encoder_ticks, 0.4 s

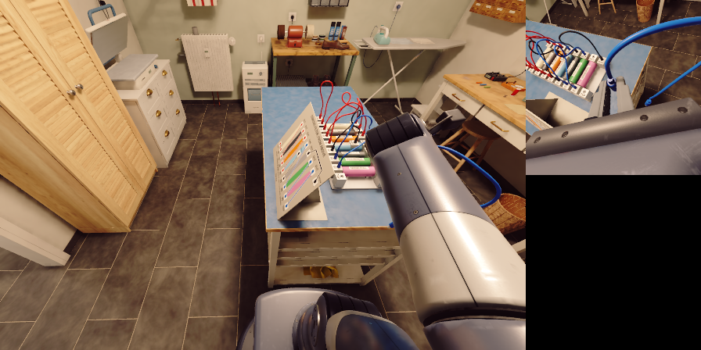R joints 11 -16 111 -41 50 -123, 364 -173 363, 48 -61 -63, -78 -62 1, 13. Torso joints 517. Base. Camera 19 155 692, 68 1 -74, 2 -100 0
2172,1863,3313,1579,2622,651,13,517,0,0,2048

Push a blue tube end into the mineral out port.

2172,1863,3313,1579,2622,651,0,517,6,-92,2073
